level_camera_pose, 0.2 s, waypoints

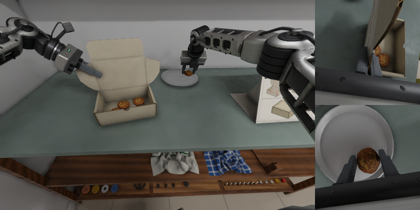R 171 306 617, 2 92 40, 100 0 -3, 47. L -224 218 421, 72 67 18, 24 0 -97, 3. Base. Camera 366, 0 67 74, 100 0 0
R543577404502592540600500497047 L444555355572567518524500403003 B500500500

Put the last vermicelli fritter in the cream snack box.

R539571393500592539600500501046 L444555355572567518524500403000
